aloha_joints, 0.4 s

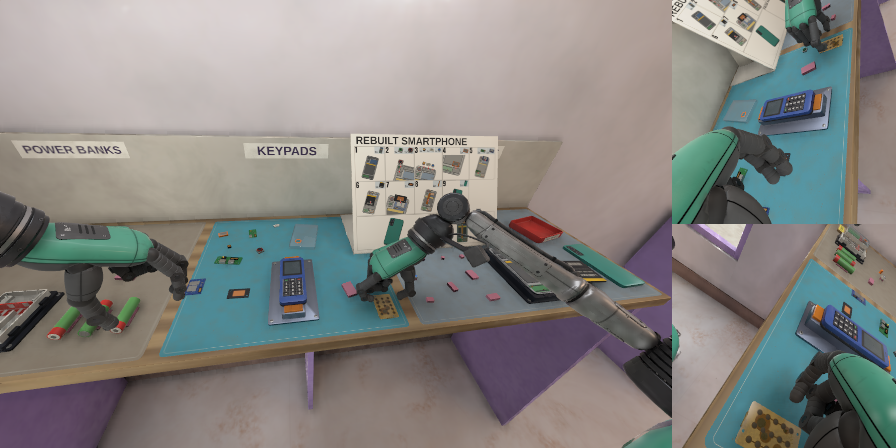R joints 37 62 -22 107 100 -84 -51, 441 -250 15, -8 1 -100, 16 99 0, 29, tips 16 16 107, 16 78 107, 6 44 74, -10 40 66, -22 39 59. L joints 89 65 -66 121 98 -67 -10, 448 130 129, 1 -1 -100, -44 90 -1, 60, tips 15 -9 124, 24 -84 125, 6 -84 125, -10 -40 66, -21 -39 60. Torso joints 198. Base. Camera 169 -30 414, 78 -29 -55, -32 -95 6
[1.545, 1.138, -1.151, 2.111, 1.715, -1.165, -0.167, 0.62, 0.015, -0.009, 0.124, 0.024, -0.084, 0.125, 0.006, -0.084, 0.125, -0.010, -0.040, 0.066, -0.021, -0.039, 0.060, 0.649, 1.076, -0.385, 1.860, 1.737, -1.475, -0.892, 0.31, 0.016, 0.016, 0.107, 0.016, 0.078, 0.107, 0.006, 0.044, 0.074, -0.010, 0.040, 0.066, -0.022, 0.039, 0.059, 0.198, 0.000, 0.000, 0.000]

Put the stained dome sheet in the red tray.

[1.545, 1.147, -1.147, 2.113, 1.722, -1.174, -0.163, 0.62, 0.015, -0.009, 0.124, 0.024, -0.084, 0.126, 0.006, -0.084, 0.125, -0.011, -0.040, 0.066, -0.021, -0.039, 0.060, 0.648, 1.075, -0.387, 1.861, 1.735, -1.473, -0.891, 0.31, 0.016, 0.016, 0.107, 0.016, 0.078, 0.107, 0.006, 0.044, 0.074, -0.010, 0.040, 0.066, -0.021, 0.039, 0.058, 0.198, 0.000, 0.000, 0.000]
